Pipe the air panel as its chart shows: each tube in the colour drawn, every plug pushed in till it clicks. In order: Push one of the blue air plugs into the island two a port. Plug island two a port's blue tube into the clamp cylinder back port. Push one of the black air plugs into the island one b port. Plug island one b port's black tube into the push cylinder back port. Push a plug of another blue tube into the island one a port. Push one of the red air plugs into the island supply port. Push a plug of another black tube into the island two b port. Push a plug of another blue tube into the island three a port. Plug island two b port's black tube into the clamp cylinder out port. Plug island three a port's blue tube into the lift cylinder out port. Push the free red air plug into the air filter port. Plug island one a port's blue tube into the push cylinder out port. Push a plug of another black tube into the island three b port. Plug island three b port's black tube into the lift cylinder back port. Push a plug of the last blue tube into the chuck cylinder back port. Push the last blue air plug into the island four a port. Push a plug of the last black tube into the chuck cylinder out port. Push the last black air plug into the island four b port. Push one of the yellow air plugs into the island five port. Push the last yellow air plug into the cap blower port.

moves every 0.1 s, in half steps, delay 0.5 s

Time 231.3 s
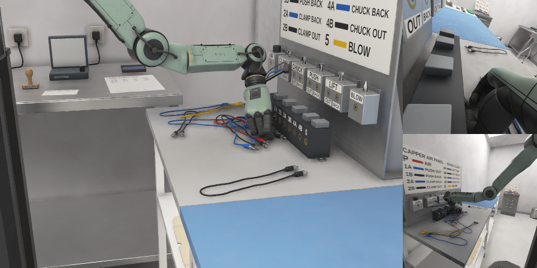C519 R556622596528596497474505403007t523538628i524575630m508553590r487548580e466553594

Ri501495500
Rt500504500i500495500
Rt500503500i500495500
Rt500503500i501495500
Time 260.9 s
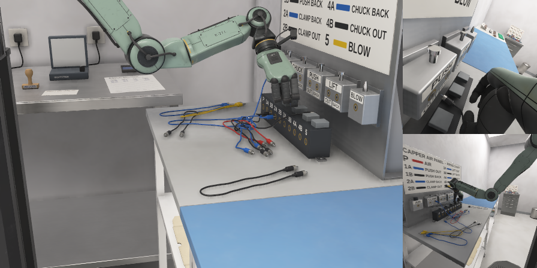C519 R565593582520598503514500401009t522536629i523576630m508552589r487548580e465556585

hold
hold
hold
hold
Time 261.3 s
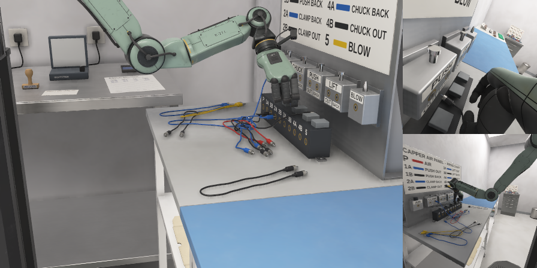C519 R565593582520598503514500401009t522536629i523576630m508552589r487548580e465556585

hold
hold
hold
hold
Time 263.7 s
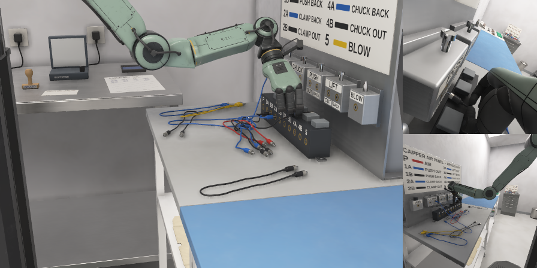C519 R569600581520598502511499401000t523543626i525570628m508552586r487548576e468553586

Rt500506500i500495500
hold
Ri500495500
Rt500502500i500495500
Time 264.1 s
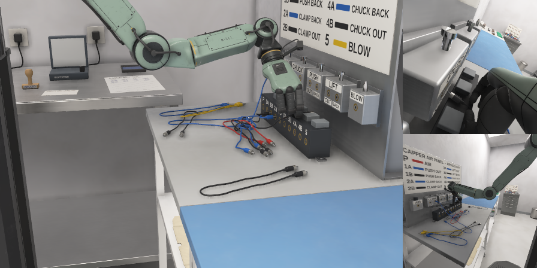C519 R569601581520598502511499401007t522538629i524575630m508553589r487548580e468553586

Rt500502500i501495500
Rt500503500i501495500
Rt500504500i501495500
Rt500504500i500495500
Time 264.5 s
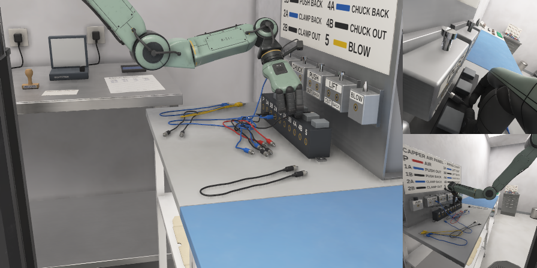C519 R569601581520598502511499401000t522543629i524572631m507553589r487548580e468554586

R500502500t500504500i500495499
Rt500505499i500495498
Rt501502498i501497498
Rt501505497i501494497m500500499r500500498
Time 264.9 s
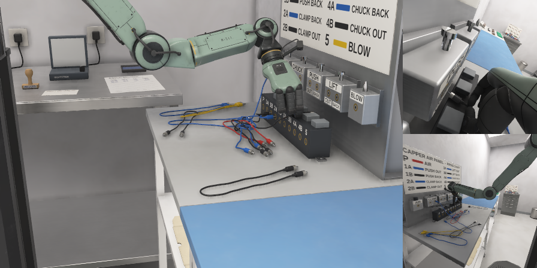C519 R569601581520598502511499401000t522545629i525566631m507553589r487548580e468554586

Rt501506496i501493496m501500496r500500496
hold
Rm500500496r500500496
R496498498t501507496m500500496r500500497
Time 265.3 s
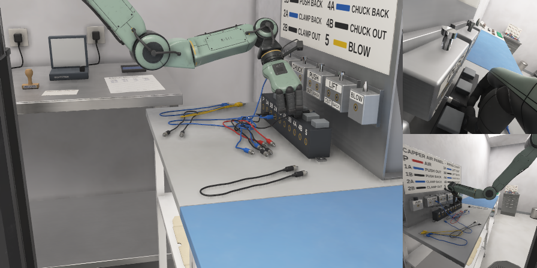C519 R569601581520598502511499401000t522547630i525564632m507553589r487548580e468553586

R489496496i501493495m500500496r500500497
R481494495501498502500t501508496m500500496r500500497
R475492494i502492495m500500496r500501497
R468494492500498503500r500501497
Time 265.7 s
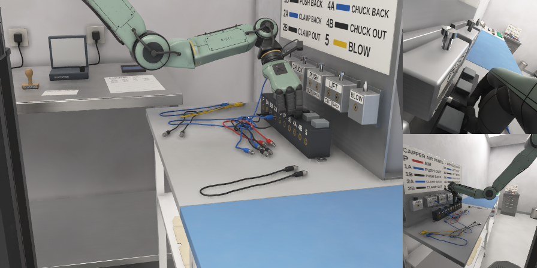C519 R569601581520598502511499401000t522547629i525564632m508553586r487548577e468554586

R460498489500498503500m500500497r500501497
R456500487500496503500m500501497r500501497
R453502486498496504500t501509495i501491495
R457510485498494504500i501490494r500502499
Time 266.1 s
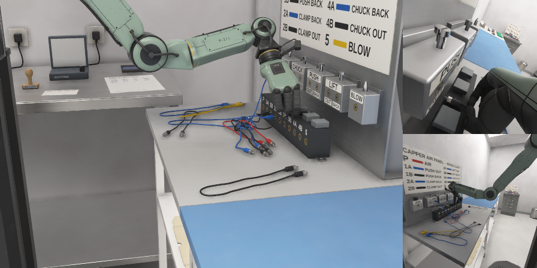C519 R567600581519598502512500401000t522547629i525564631m508553581r487548573e466555585

R467520481500492503500t501510495r500502499
R474530474501488502500t501511494i502489494
R483538470500484500500t502511494
R494542464500480500500
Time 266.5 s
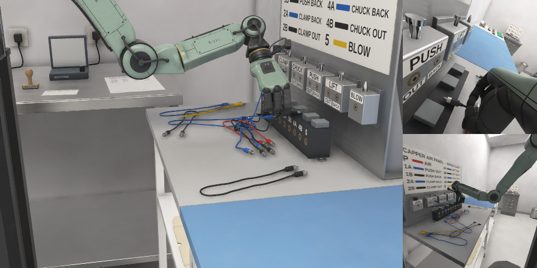C519 R558599579518598503514500401000t522547629i526564632m508553577r487550569e459560583

R502536458500476500500i503489493
R508532455500472497500
R512530452500468497500
R513528456500470497500
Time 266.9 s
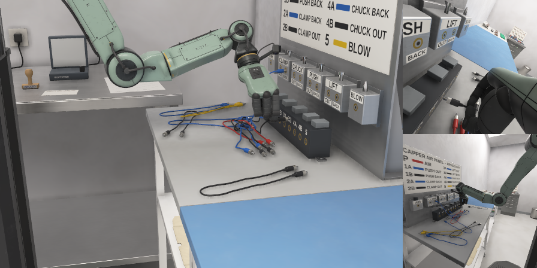C519 R550603574515599503521500402000t522547629i525564631m508554576r487552567e450565580

R515524462500472497500
R515520470500474497500
R514516479500478497500
R510510487500486500500
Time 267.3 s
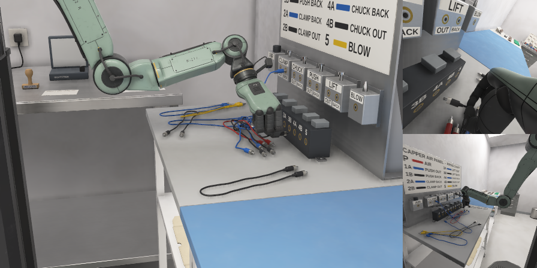C519 R551612565515599506538500408000t522547629i525563632m508554576r487552567e442568574

R505504493500494500500
hold
hold
Rt502512493
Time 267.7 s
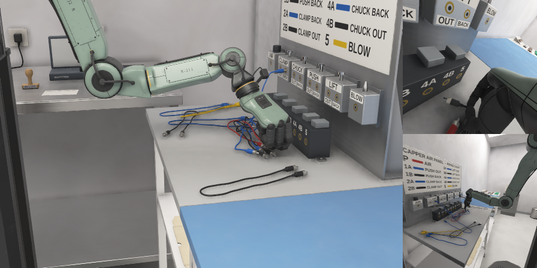C519 R554617557514599510558500418000t522547630i525563632m508554576r487552567e439569570

hold
hold
hold
hold
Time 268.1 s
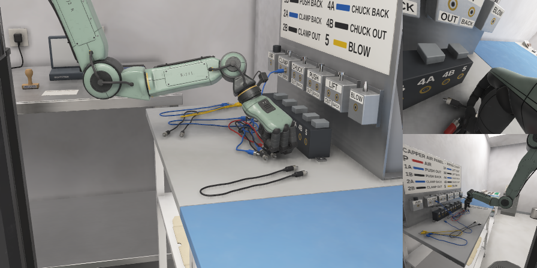C519 R555619555513599511563500422000t522547629i525563632m508554576r487552567e439569569

hold
hold
hold
hold
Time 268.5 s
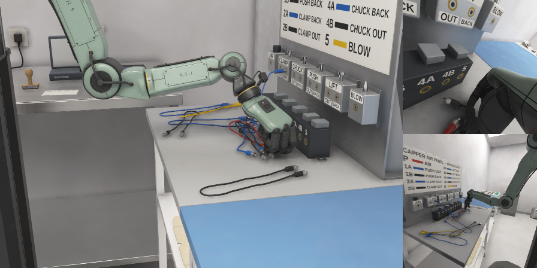C519 R555619555513599511563500422000t522547629i525563632m508554576r487552567e439569569

R498502504
R499504508
R498504510
R499504508
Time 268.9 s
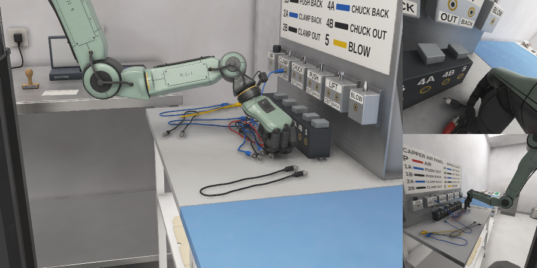C519 R555619555513599511563500422000t522547629i525563632m508554576r487552567e439569569

R498504504
hold
hold
hold
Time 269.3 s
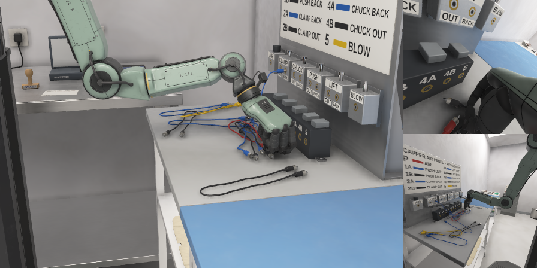C519 R555619556513599511563500422000t522547629i525563632m508554576r487552567e439569569

hold
Rt502508495i502492495m500500501r500499502
Rt501499497i500502497m500499507r500498506
Rt500491500i498511499m500499510r500497510
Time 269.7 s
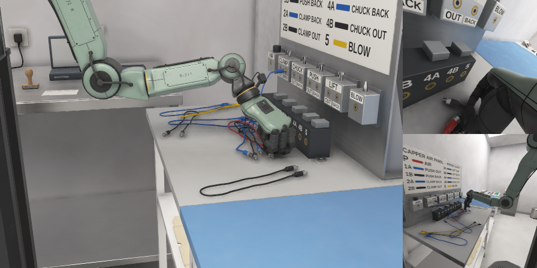C519 R555620557513599511563500422000t522547629i525563632m508554576r487552567e439569570

Rt500489500i498514499m500501509r500499508
Rt499490501i498512501m500500503r500499506
Rt500495500i499505500m500500503r500499503
Rm500499504r500499502
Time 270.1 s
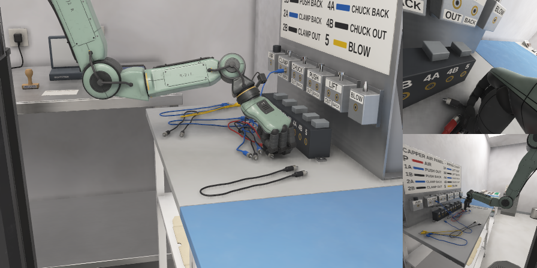C519 R555620557513599511563500422000t522547629i526563631m508554577r487551568e439569570

hold
R500492500
R500482500
R501476504500508497500
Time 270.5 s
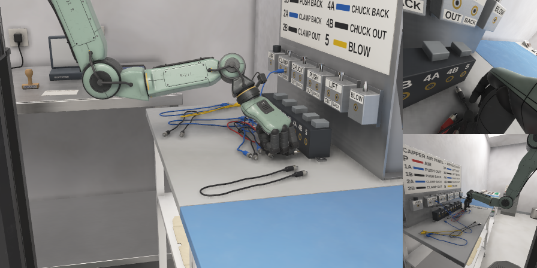C519 R555620557513599511563500422010t522536629i523577630m508553586r487549578e439569570

R499474508500518497500
R500480516503534497500
R502486522503550495500
R502490522502552496500
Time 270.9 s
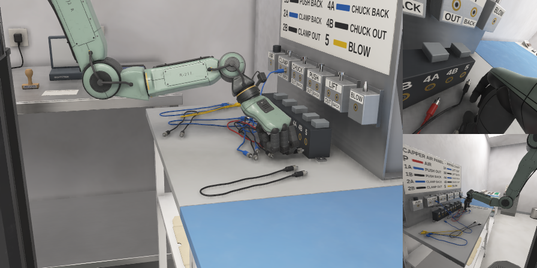C519 R555619557513599511563500422011t522535629i523577630m508553590r487548579e439569570

R501492520502546496500
R501494514500530497500
R501498504500512500500
R500498500
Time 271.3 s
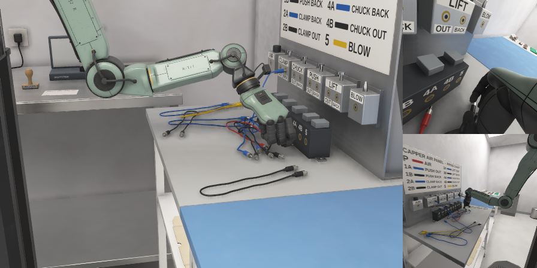C519 R555614560518598509546500411011t522535629i523578630m508553590r487548579e440569571

hold
hold
R497496500503508500500
R493488498506520498500
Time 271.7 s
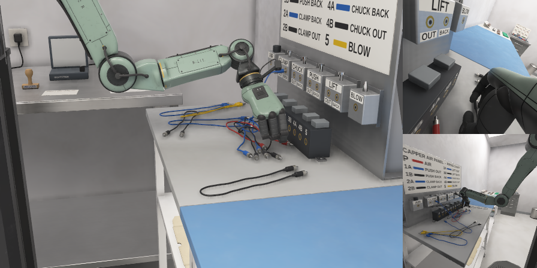C519 R555612563523597504519499402011t522535629i523577630m508553590r487548579e447566575

R488486494509536495500
R482490494511550494500
R479494494512558493500
R478496495512562490500
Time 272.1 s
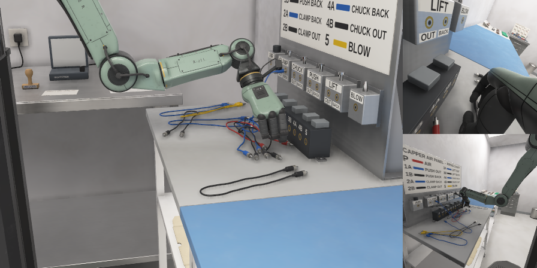C519 R555612563523597504518500402011t522535629i523577630m508553590r487548579e448566575

R478496495511564488500
R477496493510562487500
R479496494507556487500
R483496495504550489500
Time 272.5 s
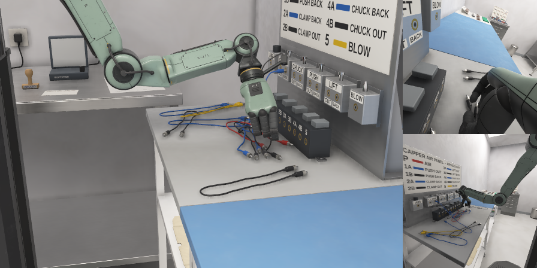C519 R552610562528596503488507401011t522535629i523577630m508553590r487548579e451565576

R489498499503532495500
R494500499502512499500
hold
hold
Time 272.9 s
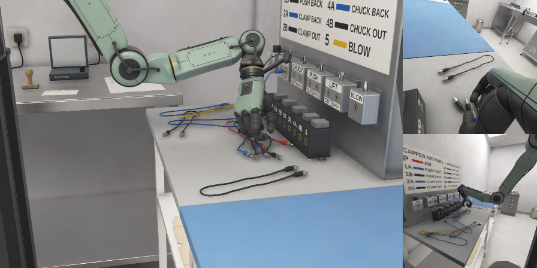C519 R547609560538592496446519418011t522535629i523578630m508553590r487548579e455563577

R511512491500500510500t500501500
R522524485498500520500i500499500
R526528481496498524500t500505499i500496499m500500498r500500498
R526528481496498524500t500501500i500499500m499500500r500500501
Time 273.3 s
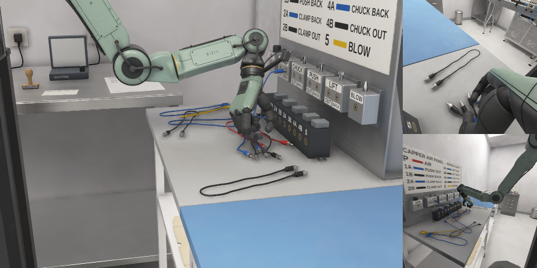C519 R546608559541591489431522431011t522535629i523577630m508553590r487548579e457562577

R522526482496498521500t500504499i500497499m500500498r500500499
R517528486497498518500t500498501i500501501m500500501r500500501
R511528488498500514500
R506526495498500507500
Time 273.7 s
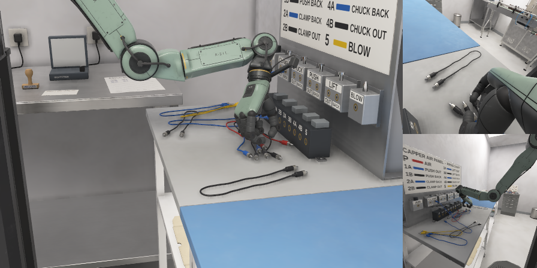C519 R548612557532594488430515431010t522536629i523577630m508553590r487548579e462559577

R500520500t500499500
R498510501
R497502500
hold
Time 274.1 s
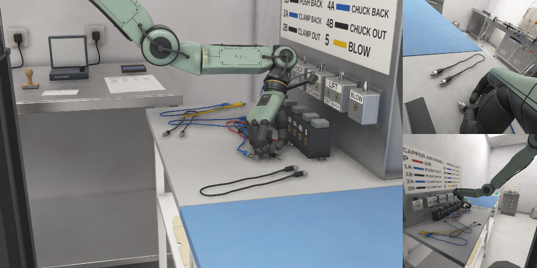C519 R552618554517598486429502429006t522538629i524575630m508552589r487548579e476549577

hold
hold
hold
hold
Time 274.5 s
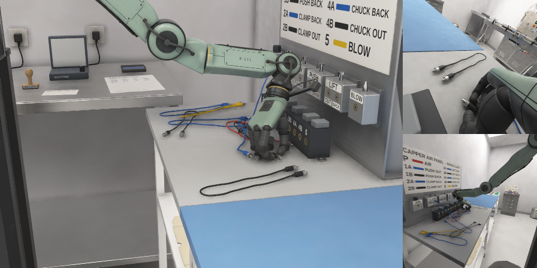C519 R552622553515598485429500429008t523537629i524576631m508552590r487548580e480545577

R500502500
Rt499500500i500499500
Rt499504500i500495500
R500504500t500504500
